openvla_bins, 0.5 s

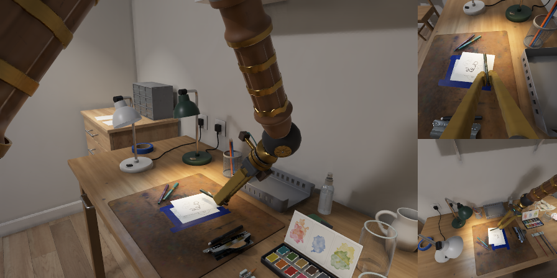R 47 192 875, -42 61 68, 72 -22 65, 7. Camera 1254, 1 -95 -31

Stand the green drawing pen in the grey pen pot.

135 98 143 158 106 79 13
